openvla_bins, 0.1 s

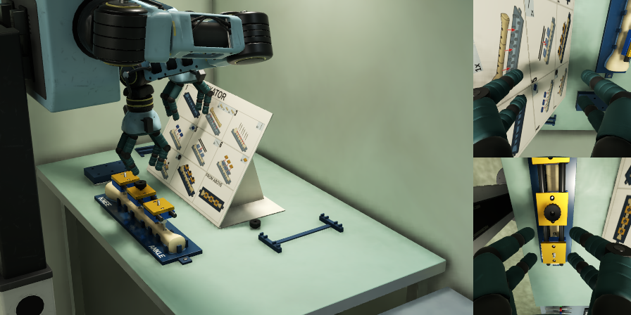R -214 17 1649, 2 94 33, 87 -18 46, 40, tips 18 -28 131, 19 28 131, -19 28 131, -19 -28 131. L -127 -122 1853, 1 93 38, -85 20 -48, 67, tips 19 42 131, 19 -42 131, -19 -42 131, -19 42 131. Base. Camera 795, 0 -93 -37

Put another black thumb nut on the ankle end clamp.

136 130 111 126 146 133 91 128 128 128 128 128 128 128 128 128 128 128 128 128 128 128 128 128 128 154 128 128 128 128 128 128 128 128 128 128 128 128 128 128 128
